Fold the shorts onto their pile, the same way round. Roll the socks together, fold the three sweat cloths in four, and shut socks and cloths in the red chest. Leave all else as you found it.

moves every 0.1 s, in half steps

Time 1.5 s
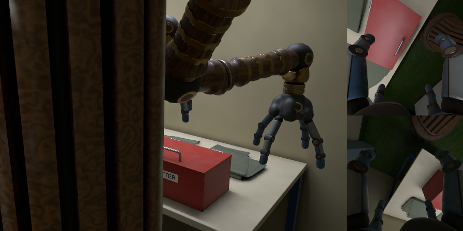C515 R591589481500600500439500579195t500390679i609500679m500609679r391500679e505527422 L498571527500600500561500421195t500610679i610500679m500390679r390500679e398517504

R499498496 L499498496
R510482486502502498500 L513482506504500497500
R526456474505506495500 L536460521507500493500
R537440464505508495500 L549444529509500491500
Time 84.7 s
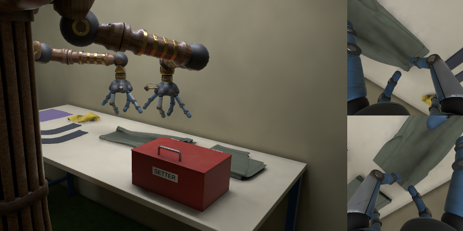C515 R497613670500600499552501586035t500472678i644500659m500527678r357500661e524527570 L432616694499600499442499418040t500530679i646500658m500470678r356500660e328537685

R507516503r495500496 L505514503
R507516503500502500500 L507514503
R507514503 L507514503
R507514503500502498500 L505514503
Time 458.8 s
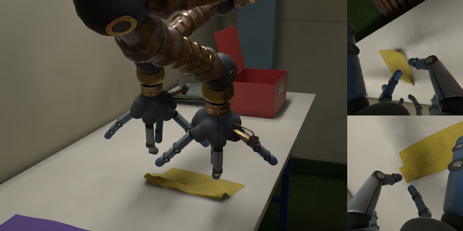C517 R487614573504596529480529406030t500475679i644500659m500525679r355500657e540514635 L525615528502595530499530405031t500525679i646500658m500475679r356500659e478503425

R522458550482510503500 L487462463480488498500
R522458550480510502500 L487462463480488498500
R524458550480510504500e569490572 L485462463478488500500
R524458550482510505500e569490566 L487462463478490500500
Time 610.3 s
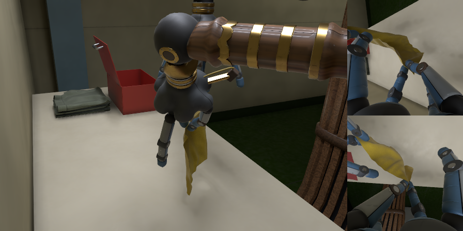C522 R522553459501600500527500596000t500499679i616500677m503513685r385500677e509483562 L510569418510580559587522455000t500515683i615500677m499499680r385500677e601510335

R522508503500492500500 L490492510491528505500
R524508501500490500500e498500497 L489492509491528505500
R524508501500490500500e500502497 L487492510490526503500
R522510503500492500500 L489494512490526503500
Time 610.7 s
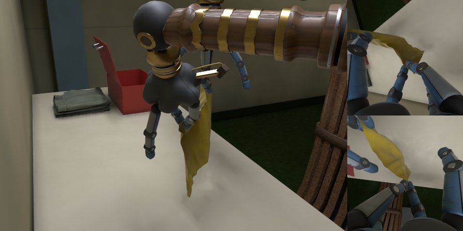C522 R527556459501600500520500598000t500499679i616500677m502513685r385500677e509484562 L508568419519584551575521437000t500515683i615500677m499499680r385500677e592506342

R522510503500492500500 L489494512491526505500
R522510503500492500500 L490494510491526505500
R521508501500490500500 L490492510491526505500
R523508500500490500500 L490492513491528505500e458476544
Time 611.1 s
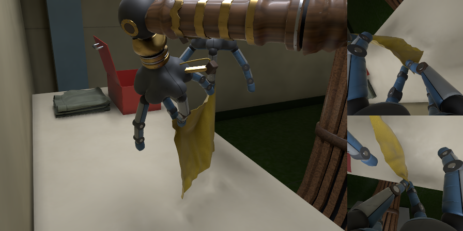C522 R531558460500600500513500599000t500499679i616500677m502513685r385500677e509486561 L505567421526587541559519422000t500515684i615500677m499499679r385500677e584501349

R524508501500490500500 L489492524491528507500e459476545
R521508504500490500500 L486492534490528510500e459478548
R520508502500490500500 L487492538490528510500e460478550
R520508502500488500500 L487496538490528510500
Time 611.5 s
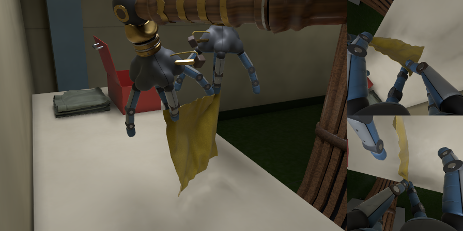C522 R535560460500600500505500600000t500499679i616500677m502513685r385500677e509487560 L501566429528592528540516410000t500515684i615500677m499499679r385500677e575496359

R520506502500488500500 L486494534490528510500
R521506501500490500500 L486492537489530512500
R521506501500490500500 L487494538492530512500
R521506501500490500500e499502496 L489494537492528512500
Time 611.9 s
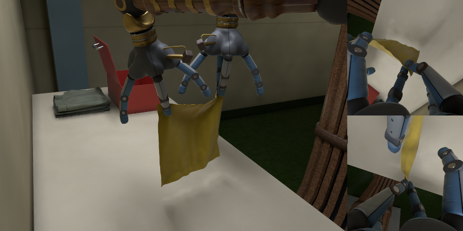C522 R539562461500600500497500600000t500499679i616500677m503513685r385500677e509488560 L497565436526595516517512402000t500515684i615500677m499499679r385500677e569492369

R517506502500490500500e499498496 L492492532491522515500
R511504501500492500500 L497492528492518516500e489486519
R511502501499494498500 L499496524494516518500e493486511
R508500501500494500500 L496490527494516518500
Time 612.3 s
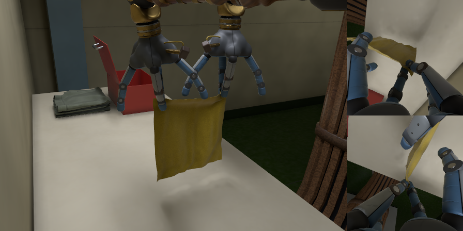C522 R541563461500600500491500600000t500499679i616500677m503513685r385500677e509487560 L495564442515599507501507400000t500515684i615500677m498500679r385500677e567488373

R510504503500494500500 L498496527494516518500
R510500503500496500500 L497494522492516516500
L500500513495510509500m501531478
R504500499500498500500 L501498502498502504500
